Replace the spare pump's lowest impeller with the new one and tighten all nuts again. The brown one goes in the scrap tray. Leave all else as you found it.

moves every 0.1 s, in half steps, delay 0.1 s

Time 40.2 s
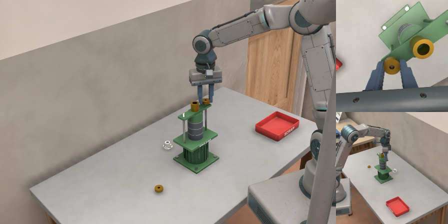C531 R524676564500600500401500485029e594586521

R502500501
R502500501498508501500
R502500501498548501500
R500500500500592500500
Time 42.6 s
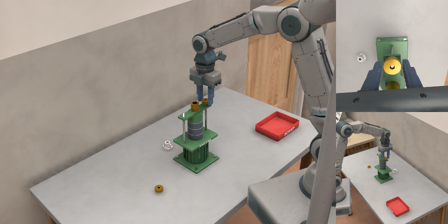C531 R524676563500600500564500423037e583584507

R500500500500574500500
R500500500500530500500
hold
R500500500500492500500
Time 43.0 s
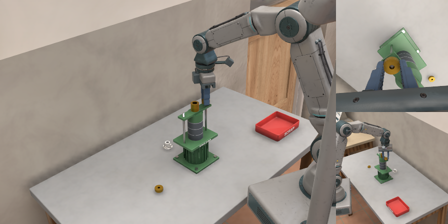C531 R524676563500600500515500401027e581584505

R502500501500450500500
R502500501500404500500
R502500501500380500500
R500500500500374500500
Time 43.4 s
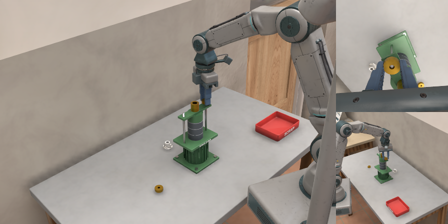C531 R524676563500600500546500411027e582584506

R500500500500374500500
R499498502500374500500
R499498502500374500500
R499498502500374500500
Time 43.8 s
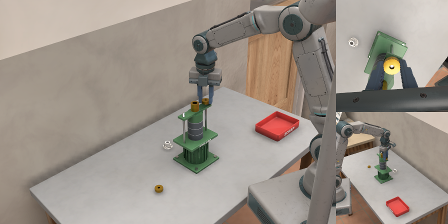C531 R524676563500600500598500480027e584584508

R499498502499374502500
R498498501499374502500
R498498501499374502500
R498498501499374502500
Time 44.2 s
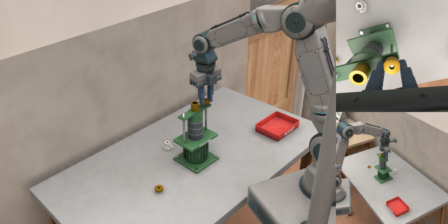C531 R525676563500600500577500563027e587584511

R498498501499374502500
R498498501499374502500
R496498501499374502500
R496498499499374502500
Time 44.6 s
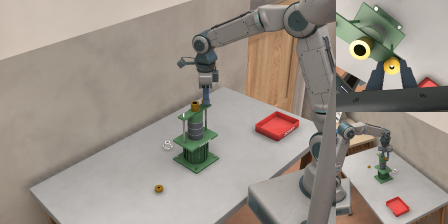C531 R525676563501600500499500600027e589584513

R496498499499372502500
R496498499499372502500
R498498499499374502500
R498498499499374502500
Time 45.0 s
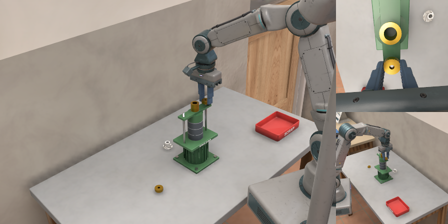C531 R525676564501600500421500562027e591585516

R499498498499374502500
R499498498499382502500
R499498498498424499500
R501498498498468499500
